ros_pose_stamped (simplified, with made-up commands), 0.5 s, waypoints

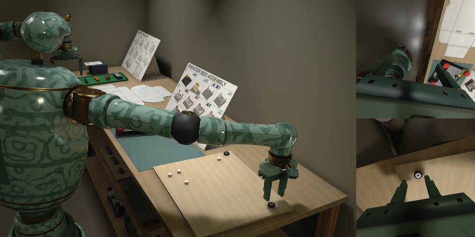R 323 -773 51, 1 1 -100, -83 56 0, 46. L 463 286 239, 0 0 -100, 78 -62 0, 110. Base. Camera -611 -983 720, 78 48 -41, 52 -85 1
right_pose: {position: {x: 0.3227, y: -0.7726, z: 0.0507}, orientation: {x: -0.471, y: 0.882, z: 0.001, w: 0.004}}
right_gripper: {position: 0.0456}
left_pose: {position: {x: 0.4628, y: 0.2856, z: 0.2390}, orientation: {x: -0.900, y: -0.436, z: 0.000, w: 0.002}}
left_gripper: {position: 0.1100}
base: {forward: 0.0000, left: 0.0000, turn_left: 0.000}

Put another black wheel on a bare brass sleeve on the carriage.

right_pose: {position: {x: 0.3120, y: -0.7729, z: 0.0319}, orientation: {x: -0.471, y: 0.882, z: 0.003, w: 0.000}}
right_gripper: {position: 0.0356}
left_pose: {position: {x: 0.4631, y: 0.2857, z: 0.2392}, orientation: {x: -0.901, y: -0.435, z: 0.000, w: 0.005}}
base: {forward: -0.0001, left: 0.0001, turn_left: 0.000}
